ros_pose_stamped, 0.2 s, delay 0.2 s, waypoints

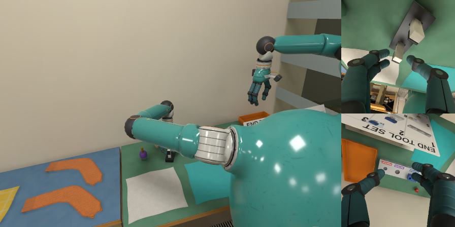R 374 -57 1134, 1 1 -100, -51 86 1, 52, tips 0 -35 145, 12 35 147, -12 34 146. L 436 378 866, -34 6 -94, 21 -97 -14, 33, tips 0 25 146, 12 -24 147, -12 -24 147. Base. Camera -438 358 1535, 89 -1 -46, -7 -99 -10
right_pose: {position: {x: 0.3737, y: -0.0569, z: 1.1343}, orientation: {x: -0.267, y: 0.964, z: 0.005, w: 0.004}}
right_gripper: {position: 0.0525}
right_thumb: {thumb_x: 0.0000, thumb_y: -0.0351, thumb_z: 0.1451}
right_index: {index_x: 0.0115, index_y: 0.0345, index_z: 0.1465}
right_middle: {middle_x: -0.0115, middle_y: 0.0345, middle_z: 0.1465}
left_pose: {position: {x: 0.4356, y: 0.3778, z: 0.8656}, orientation: {x: -0.977, y: -0.116, z: 0.170, w: 0.050}}
left_gripper: {position: 0.0327}
left_thumb: {thumb_x: 0.0000, thumb_y: 0.0254, thumb_z: 0.1459}
left_index: {index_x: 0.0115, index_y: -0.0243, index_z: 0.1468}
left_middle: {middle_x: -0.0115, middle_y: -0.0243, middle_z: 0.1468}
base: {forward: 0.0000, left: 0.0000, turn_left: 0.000}

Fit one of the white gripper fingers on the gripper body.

right_pose: {position: {x: 0.3735, y: -0.0573, z: 1.1341}, orientation: {x: -0.266, y: 0.964, z: 0.006, w: 0.001}}
right_gripper: {position: 0.0530}
right_thumb: {thumb_x: 0.0000, thumb_y: -0.0354, thumb_z: 0.1451}
right_index: {index_x: 0.0115, index_y: 0.0350, index_z: 0.1466}
right_middle: {middle_x: -0.0115, middle_y: 0.0340, middle_z: 0.1468}
left_pose: {position: {x: 0.4355, y: 0.3779, z: 0.8658}, orientation: {x: -0.977, y: -0.116, z: 0.170, w: 0.051}}
left_gripper: {position: 0.0173}
left_thumb: {thumb_x: 0.0000, thumb_y: 0.0168, thumb_z: 0.1459}
left_index: {index_x: 0.0115, index_y: -0.0159, index_z: 0.1469}
left_middle: {middle_x: -0.0115, middle_y: -0.0159, middle_z: 0.1469}
base: {forward: 0.0000, left: -0.0002, turn_left: 0.000}
